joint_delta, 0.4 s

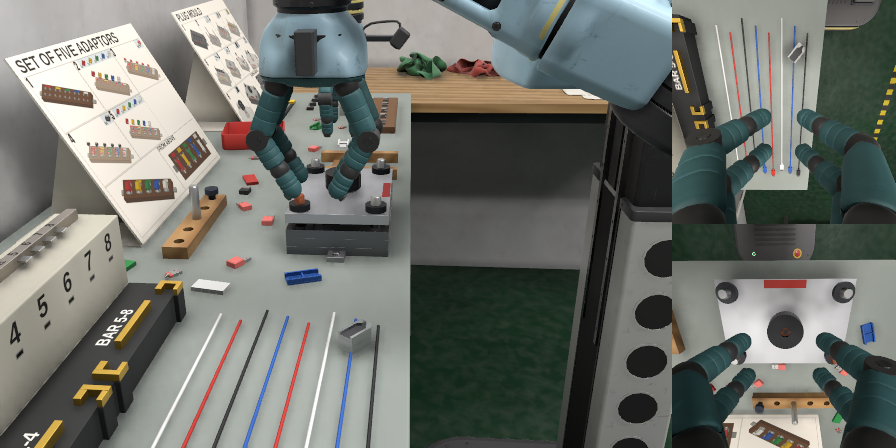R joints 89 11 -88 108 90 -92 7, 337 48 164, 0 0 -100, 0 100 0, 56, tips 19 -36 131, 19 36 131, -19 36 131, -19 -36 131. L joints -29 70 51 123 85 -116 18, 322 441 214, 0 0 -100, -100 1 0, 21, tips 19 19 131, 19 -19 131, -19 -19 131, -19 19 131. Torso joints 740. Base. Camera 250 968 392, 10 -92 -39, -99 -10 -2

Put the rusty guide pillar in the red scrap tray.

R464496442489447551497501t500500499i500501500m500501500r500499500 L501501501500501499500501t500500500i500500500m500500500r500500500 B500500500
